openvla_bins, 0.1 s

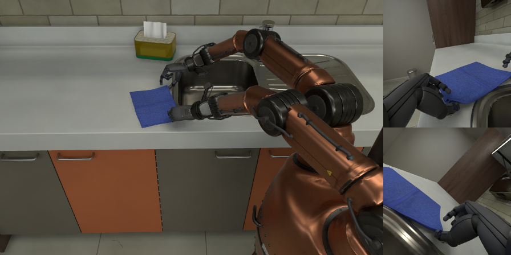R -106 -178 1316, -47 77 44, -88 -34 -34, 14, tips 13 21 104, 13 58 105, 5 36 62, -8 34 55. L -56 -48 1175, -25 14 96, 96 -9 26, 14, tips 13 -21 104, 13 -58 105, 6 -36 62, -9 -34 55. Camera 1665, 1 -75 -66

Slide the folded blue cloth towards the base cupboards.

134 122 127 128 128 128 89 128 127 128 128 129 128 128 128 128 128 128 128 136 124 124 128 128 128 87 128 130 128 128 126 128 128 128 128 128 128 128
